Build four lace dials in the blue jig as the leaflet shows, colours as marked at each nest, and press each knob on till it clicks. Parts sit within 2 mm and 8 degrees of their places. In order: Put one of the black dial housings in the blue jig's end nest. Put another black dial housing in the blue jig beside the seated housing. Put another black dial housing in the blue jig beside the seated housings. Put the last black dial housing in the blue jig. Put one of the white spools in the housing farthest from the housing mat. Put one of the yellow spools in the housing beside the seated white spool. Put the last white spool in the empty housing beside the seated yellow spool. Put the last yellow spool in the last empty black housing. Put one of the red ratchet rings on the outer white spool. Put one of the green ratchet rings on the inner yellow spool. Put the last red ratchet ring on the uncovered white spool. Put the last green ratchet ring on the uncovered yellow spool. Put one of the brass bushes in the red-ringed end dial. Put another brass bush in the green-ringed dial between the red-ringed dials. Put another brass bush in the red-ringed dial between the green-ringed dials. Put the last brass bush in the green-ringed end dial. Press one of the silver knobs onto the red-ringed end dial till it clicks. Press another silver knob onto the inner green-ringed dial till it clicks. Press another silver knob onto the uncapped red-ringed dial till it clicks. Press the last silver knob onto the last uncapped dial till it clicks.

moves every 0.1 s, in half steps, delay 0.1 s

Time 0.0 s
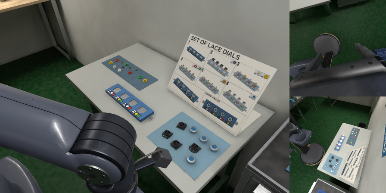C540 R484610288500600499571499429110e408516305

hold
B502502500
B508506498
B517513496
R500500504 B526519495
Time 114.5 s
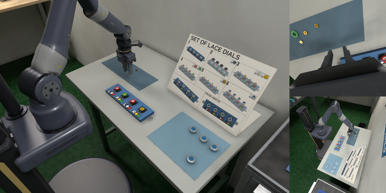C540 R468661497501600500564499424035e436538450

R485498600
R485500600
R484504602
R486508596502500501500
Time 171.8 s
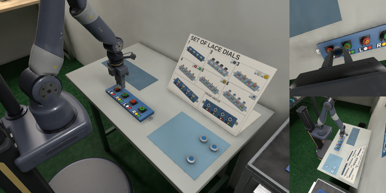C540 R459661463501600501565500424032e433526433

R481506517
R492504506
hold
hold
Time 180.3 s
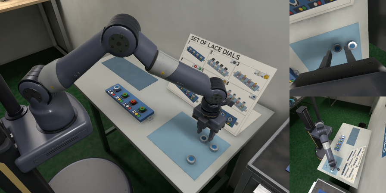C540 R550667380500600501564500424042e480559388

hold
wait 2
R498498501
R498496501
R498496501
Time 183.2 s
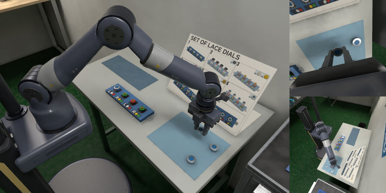C540 R542662387501600500564500424032e475551392

R416488570
R416496570
R416500570
R414500570
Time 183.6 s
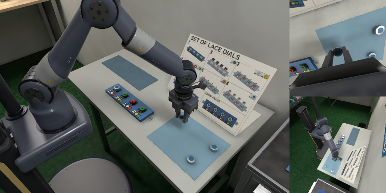C540 R527660400501600500564500424032e468542398

R412498571
R414498570
R416500570
R416500570
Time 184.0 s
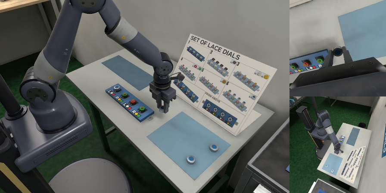C540 R508660416501600500565500424032e459534406

R414498570
R414498570
R417500568
R416500570
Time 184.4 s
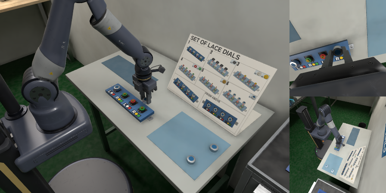C540 R488660434501600500565500424032e448528417

R416500570
R419500569
R430502559
R443504549
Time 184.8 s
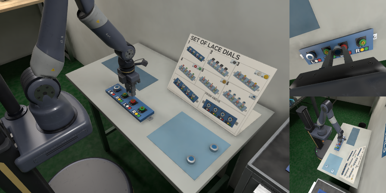C540 R470661448501600501565500424032e439526425

R462506533
R478508519
R490506508
hold
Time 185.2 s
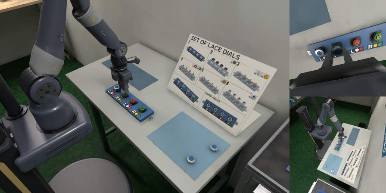C540 R465662453501600501565500424032e437527429

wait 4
R501500498
hold
hold
R502508499500500500490
R502518499500500500490
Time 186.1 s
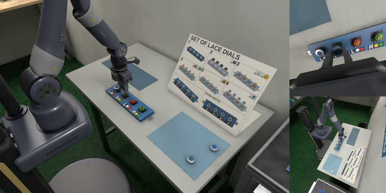C540 R465662453501600501565500424032e438527430

R501520498500500500490
R500516500
R500512500
R500506500
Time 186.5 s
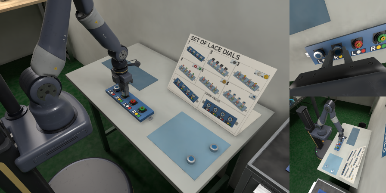C540 R465666453501600501565500424031e440529432

R501504498
hold
hold
hold
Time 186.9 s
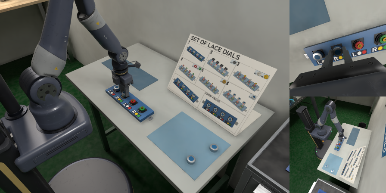C540 R465668453501600501565500424031e441530432

R498500499
R498502499
R499504498
hold
R499504498
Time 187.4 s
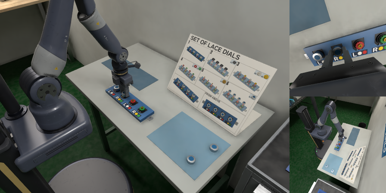C540 R465668453501600501565501424031e441530433

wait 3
R499500498
hold
R499502498
R499506498
R501510498
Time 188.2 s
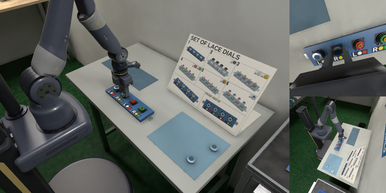C540 R465668453501600501565501424031e441530433

R501512498
R501514498
R499516498
R499518498
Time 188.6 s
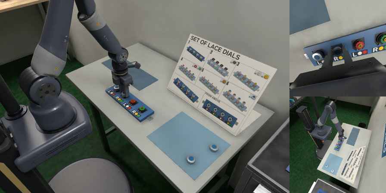C540 R465668453500600501565501424031e442530433

hold
hold
R501508498
R501502498
R501500498
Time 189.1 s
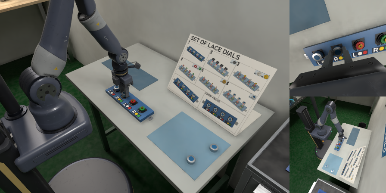C540 R465668453500600502565501424031e442531433

R500500500
R498500499
hold
R498502499
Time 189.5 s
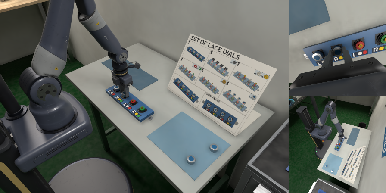C540 R465669453501600501565500424031e442531433

R501506498
R501508498
R501510498
R501512498
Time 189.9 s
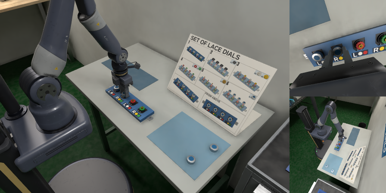C540 R465669453501600501565500424031e442531433

R501514498
R500514500
hold
hold
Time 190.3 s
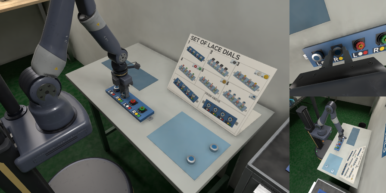C540 R465669453501600501565500424031e442531433

R500506500
R501502498499500502511
R501500498
hold
R498498499
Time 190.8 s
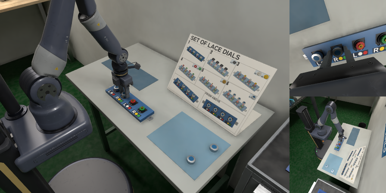C540 R465669453501600501565500424042e442531433

hold
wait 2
R501482498
R504464493
R518460474
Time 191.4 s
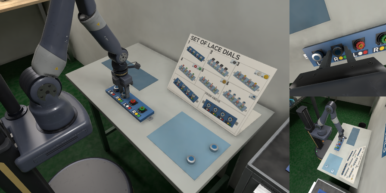C540 R465668453500600501565500424042e441530433

R532468453
R548478432
R555490422
R558496416
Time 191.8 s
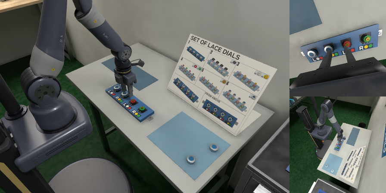C540 R473661442500600501565501424042e442526421

R561500413
R561500413
R561500415
R561500415
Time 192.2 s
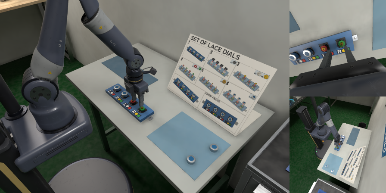C540 R486660423500600501565501424042e448527410

R561500413
R561500413
R561500415
R560500417
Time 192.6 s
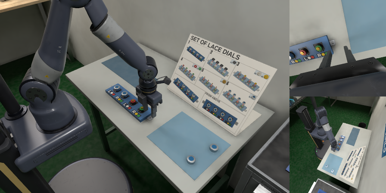C540 R498660407500600501565501424042e453529402

R561500415
R561500415501500498500
R558500416
R561498415
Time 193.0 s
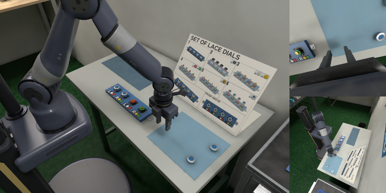C540 R512660386500600501565501424042e461536390

R561500415
R561502415
R558506418
R547516434
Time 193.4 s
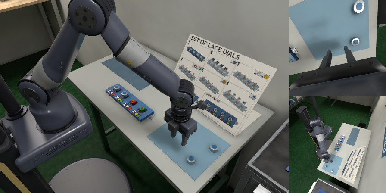C540 R524661370500600501565501424042e466541383

R537524448
R521524470
R508520488
R501512498
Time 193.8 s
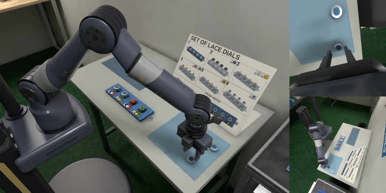C540 R532665358500600501564501424042e472550376

hold
hold
hold
hold
hold
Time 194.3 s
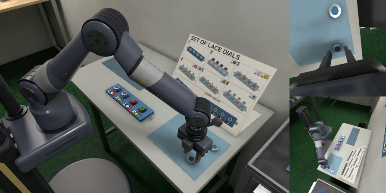C540 R532667358501600501564500424042e472551376

R498498501
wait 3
R499510502
R499522502
R498526501
R498522501
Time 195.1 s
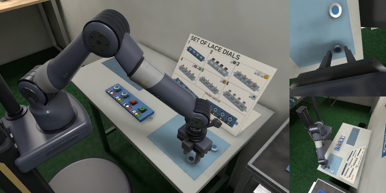C540 R532670358501600501565500424042e474553376

R498516501
R500510500
hold
hold
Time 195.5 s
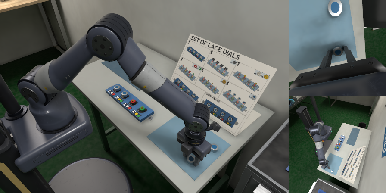C540 R532673358501600501565500424042e475554375

R498498501500500500487
hold
hold
hold
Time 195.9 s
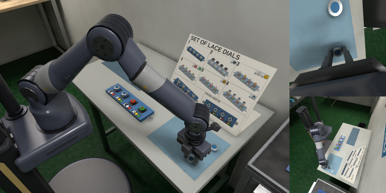C540 R532674358501600501565500424032e475554375

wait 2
R498480499
R497460503
R487446517
R473446536
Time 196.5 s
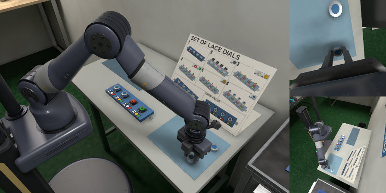C540 R532668359501600501564500424032e472550377

R456458561
R443476580
R436488588
R436496590
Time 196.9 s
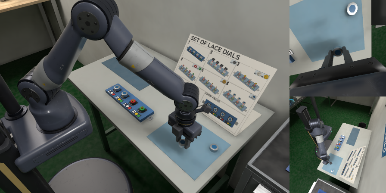C540 R524661371501600501565500424032e466541383

R436500590
R436500590
R436500588
R436500590
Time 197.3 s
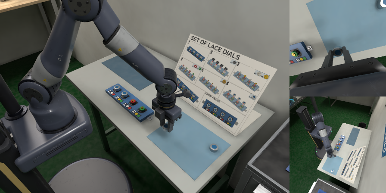C540 R510660390501600501564500424032e459534394

R438498589
R438498591
R436500590
R436500588
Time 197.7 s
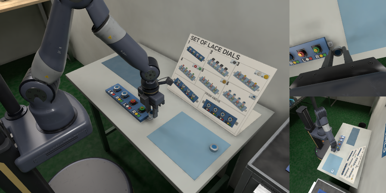C540 R497660410501600501565500424032e453529404

R436500588
R438500589
R448502575
R456504563499500502500
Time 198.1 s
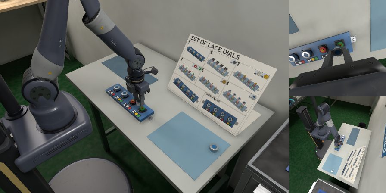C540 R483660430501600501565500424032e446527415

R470506542
R483508522
R493506509
R497502503
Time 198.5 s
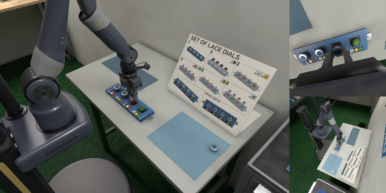C540 R476662440501600500565500424032e443527421

hold
hold
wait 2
R501500498
R501500496
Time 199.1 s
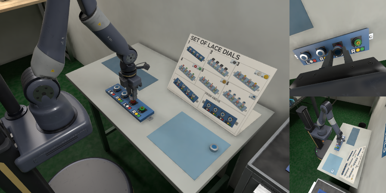C540 R476662440500600501565500424032e444527422

hold
hold
hold
R501508498501500498490
R501516498501500498490
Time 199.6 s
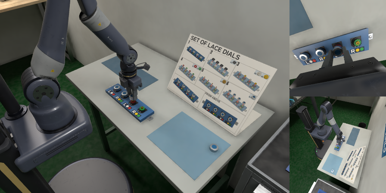C540 R476663440501600501565500424032e444527422

R498518499500500500490
R498516499
R498512499
R501508498
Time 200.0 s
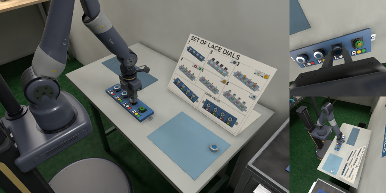C540 R476667440501600501565500424031e447530423

hold
R500502500
hold
hold
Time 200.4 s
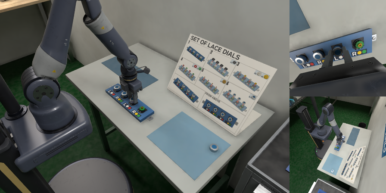C540 R476667440501600501565500424031e447530424

R499500498
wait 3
R500500500
R500502500
hold
R499502498
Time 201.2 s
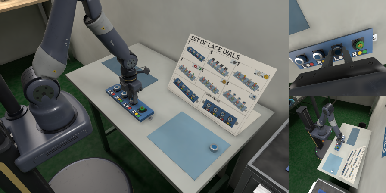C540 R476668440501600501565500424031e448530424

R499504498
hold
R500502500
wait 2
R500504500
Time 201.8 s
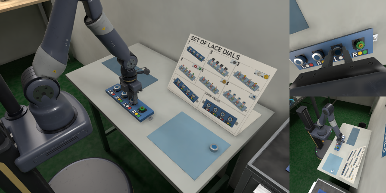C540 R476669440501600501565500424031e448531424

R500506500
R500508500
R500512500
R498514499
hold
R499514498
hold
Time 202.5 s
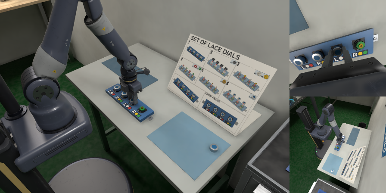C540 R476669440501600501565500424031e449531425

hold
R498508499
R498502499499500502511
hold
R501500498
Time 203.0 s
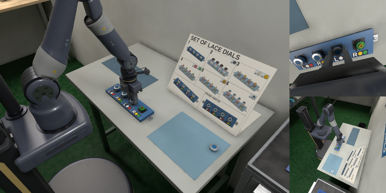C540 R476669440501600501565500424035e449531424

R501498498
hold
hold
R501480498
R504464495
